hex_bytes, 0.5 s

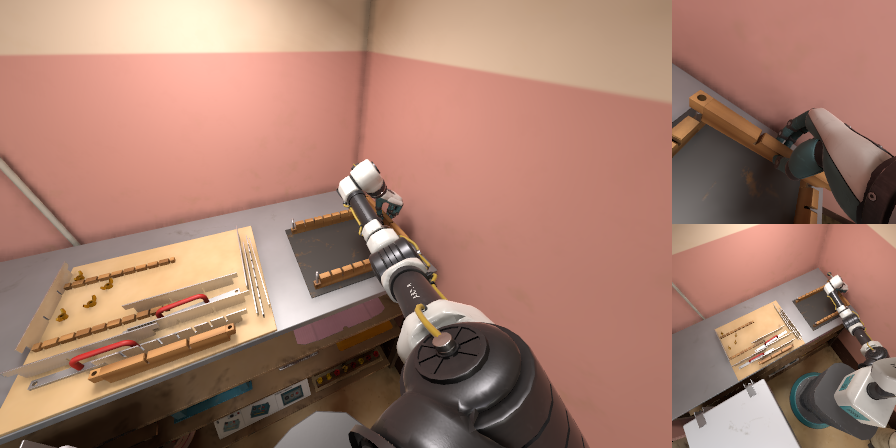R 190 531 691, 2 100 -1, 92 -1 38, 13, tips 15 32 124, 24 60 125, 6 60 125, -10 43 56, -22 42 51. Base. Head -45 38. Camera 630, 1 64 77, 100 -2 0

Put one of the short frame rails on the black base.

80D7E28367E87F0801FFF8008008007F47F27F3800800800800800800800800800800800800800800
